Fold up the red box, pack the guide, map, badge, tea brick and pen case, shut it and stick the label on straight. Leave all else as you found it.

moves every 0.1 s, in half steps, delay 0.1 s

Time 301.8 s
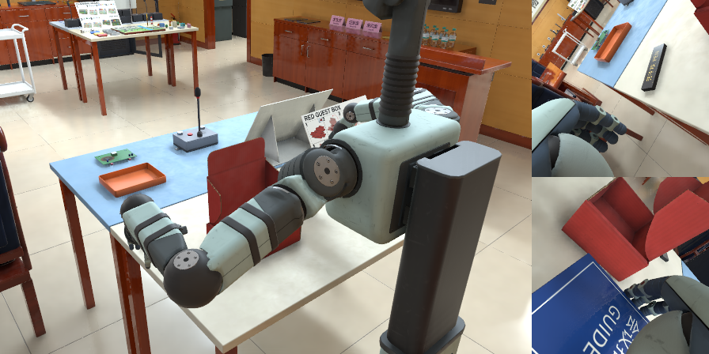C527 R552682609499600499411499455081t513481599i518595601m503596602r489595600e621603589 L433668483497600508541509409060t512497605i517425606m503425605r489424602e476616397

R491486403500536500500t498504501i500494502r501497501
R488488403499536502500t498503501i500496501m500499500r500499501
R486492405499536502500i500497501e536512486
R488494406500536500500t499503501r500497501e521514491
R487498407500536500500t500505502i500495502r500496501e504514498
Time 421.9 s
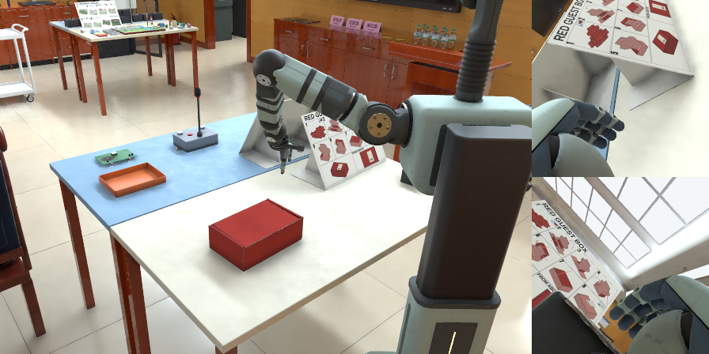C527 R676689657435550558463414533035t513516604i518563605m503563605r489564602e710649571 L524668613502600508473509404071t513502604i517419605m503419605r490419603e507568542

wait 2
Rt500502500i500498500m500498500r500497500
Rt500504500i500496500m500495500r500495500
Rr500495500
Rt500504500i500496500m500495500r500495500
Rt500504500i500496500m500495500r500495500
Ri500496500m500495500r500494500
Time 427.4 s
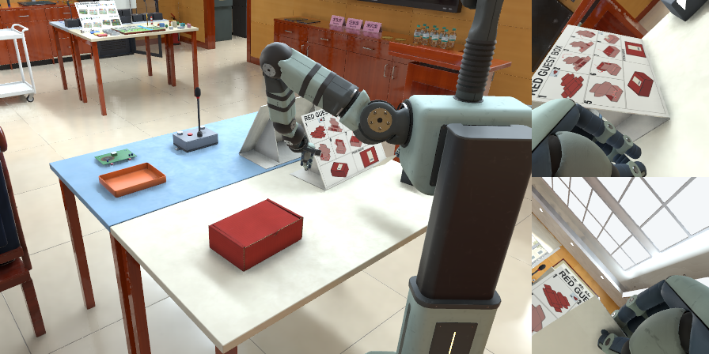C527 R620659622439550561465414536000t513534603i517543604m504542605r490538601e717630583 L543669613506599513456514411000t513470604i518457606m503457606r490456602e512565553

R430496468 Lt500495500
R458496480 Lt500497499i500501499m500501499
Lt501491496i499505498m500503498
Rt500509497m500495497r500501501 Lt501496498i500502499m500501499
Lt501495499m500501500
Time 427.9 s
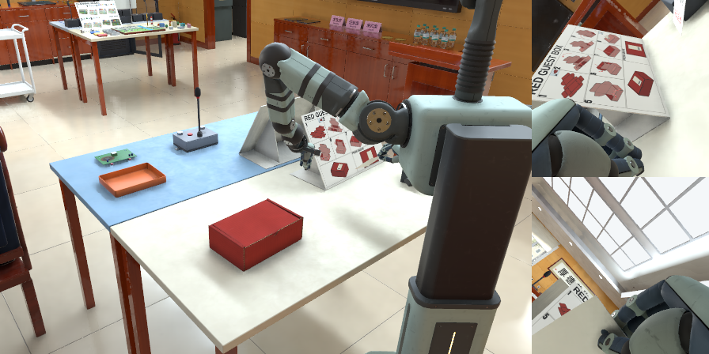C527 R605658616440550563465413536000t513534603i517543604m504542605r490538601e704638585 L542669612506599513456514411000t512467605i518460605m503459605r490458602e512565553

Li500501500
Lt501495499
B498502500
R502500496 Lt501496499 B493507500
B485513500
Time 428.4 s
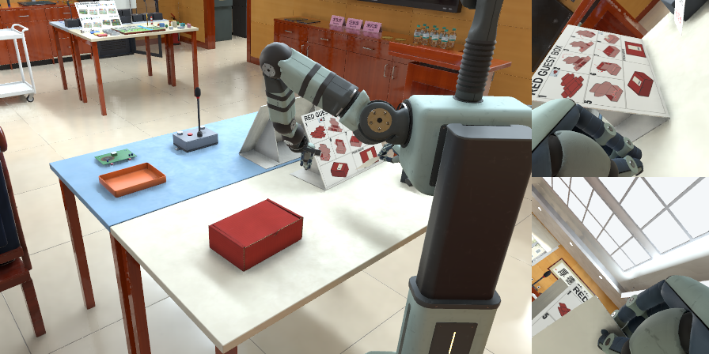C527 R605658616440550563465413536000t513534603i517543604m503541605r490540602e704637585 L542669612506599513456514411000t512466605i518459605m503459605r490458602e512565553

R498498492500500500500 Li500502499 B478519500
B472525500
Lt501497499 B466530500
Li500501500 B460535500
Lt501497499i500499500 B455539500
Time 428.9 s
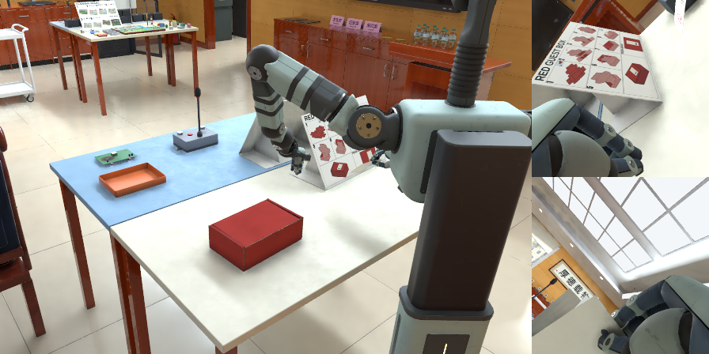C527 R595658604440550562465413536000t513534603i517543604m503541605r490540602e693638573 L532669600506599513456514411000t512467605i518460605m503459605r490458602e501565541

B452543499
Li500501500 B449545500
B447547500
B445548500
Lt501496498 B445549499
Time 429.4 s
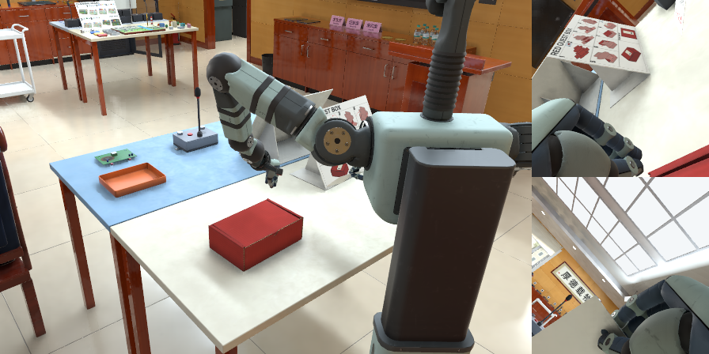C527 R572658579440550563465413536000t513534603i517543604m503541605r490540602e671638548 L509669576506599513456514411000t512467605i518459605m503459605r490458602e479565516

B445548500
B448546500
B450544500
Lt501496499i499503499 B454540500
B458537500
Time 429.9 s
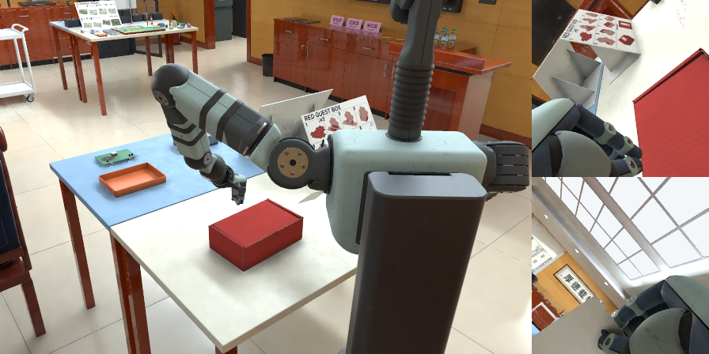C527 R547658551440550563465413536000t513534603i517543604m503541605r490540602e646638520 L484669548506599513456514411000t512466604i518458605m503459605r490458602e454565489

B463532500
B469528500
Rt499509497r500499499 Lt501496499 B475522500
B482516500
B489510500
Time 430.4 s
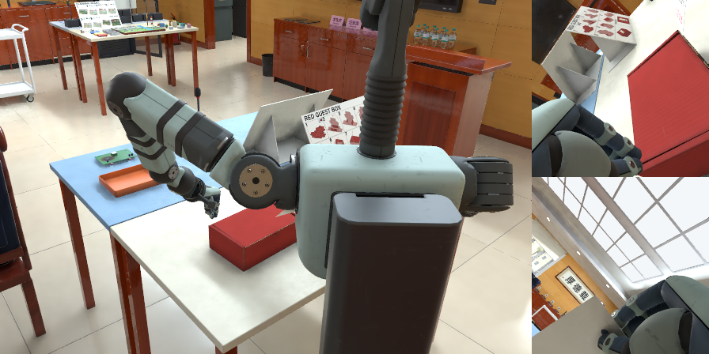C527 R531658533440550563465413536000t513534603i517543604m503541605r490539602e630637502 L468669530506599513456515411000t512466604i517459605m503459605r490458602e438565471

hold
Li500502499
hold
hold
Lt501496499
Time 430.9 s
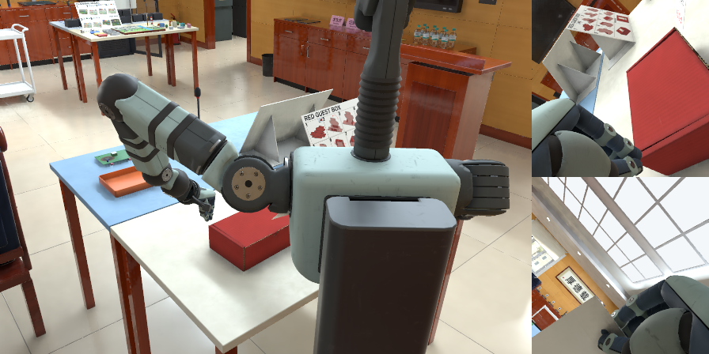C527 R529659531440550563465413536000t512534604i517543604m503542605r490538601e628637499 L466669528506599513456514411000t512466604i517460605m503459605r490458602e435565468

hold
Lt501496499
hold
Li500499500
hold
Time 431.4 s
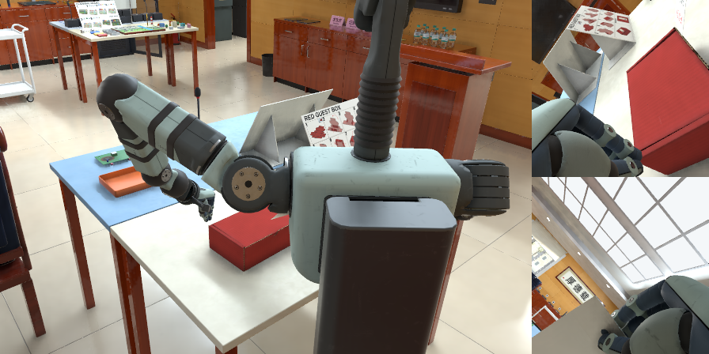C527 R529658531440550563465413536000t512534604i517543604m503542605r490538601e628638499 L466669527506599513456514411000t511467604i517460605m503459605r490458602e435565468

Lt501496498
R488500512 L506500506i501499500
R466504536 L514504520
R452508554 L518508530t501497499
R448508558 L518508532i500499500
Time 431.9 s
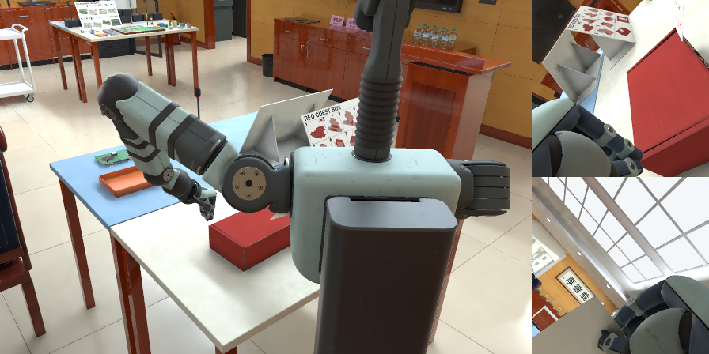C527 R526659534440550563465413536000t512534604i517543604m503542605r490538601e625637501 L467669529506599513456514411000t512467604i518460605m503459605r490458602e435566470

R450508556 L520508530
R450506556 L522506530
R450508554 L522506530500500500500
R452508552 L520506530
R464516540 L520508530
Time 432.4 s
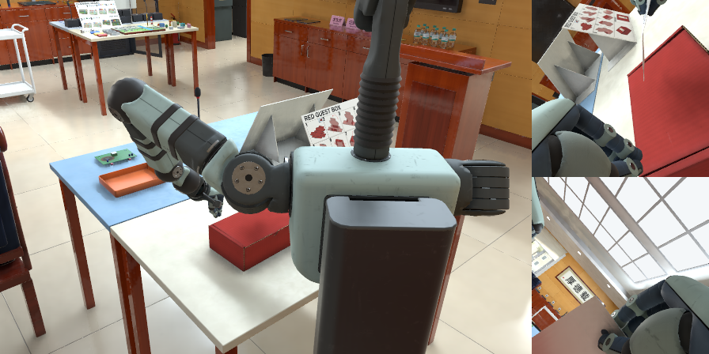C527 R512661550440550563465413536000t512534604i517543604m503542605r490538601e611636505 L472672538506599513456514411000t512467604i518460605m503459605r490458602e437569477

R480526522498500498500e470518490 L520508532
R492534508 L516504522
R498536502 L510500508
R502534496498500498500
R508530490496500496500
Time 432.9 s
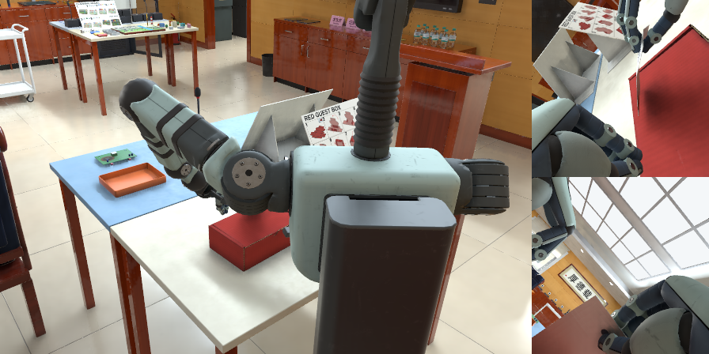C527 R506669557440551562465414537000t512534604i517543604m503542605r490539601e603640503 L476674545506599513456514411000t511467604i518460605m503459605r490458602e440571484

R514528486496500496500 L500498498
R516528484496500496500
R516528486496500494500
R514528486494500494500
R510526488494500494500
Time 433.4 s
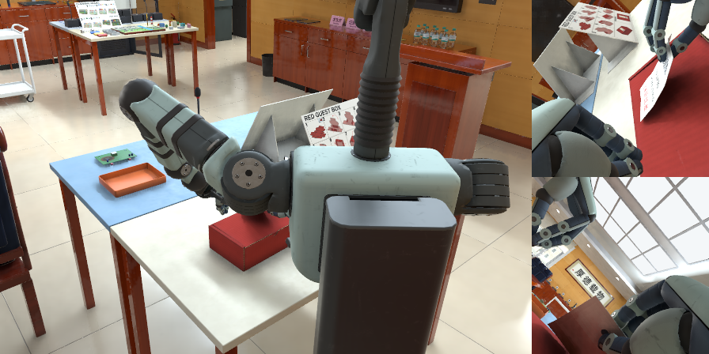C527 R509677554443556560461417540000t512534604i517543604m503542605r490539601e605642501 L476674545506599513456514411000t511467604i518460605m503459605r490458602e440572484

R508526490494500494500
R506518494
hold
hold
hold
